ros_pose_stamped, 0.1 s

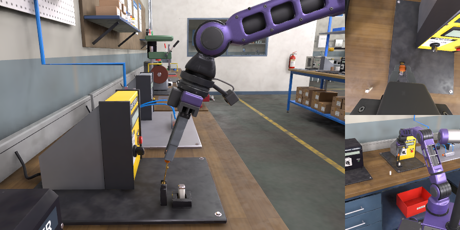R 453 -493 134, 24 -24 -94, -71 -70 0, 18. Camera 819 -130 342, -70 -68 -24, -70 72 -1
pose: {position: {x: 0.4531, y: -0.4930, z: 0.1338}, orientation: {x: 0.909, y: -0.380, z: 0.158, w: 0.066}}
gripper: {position: 0.0179}

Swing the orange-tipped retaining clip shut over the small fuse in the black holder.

pose: {position: {x: 0.4307, y: -0.4710, z: 0.1156}, orientation: {x: 0.911, y: -0.381, z: 0.147, w: 0.062}}
gripper: {position: 0.0000}
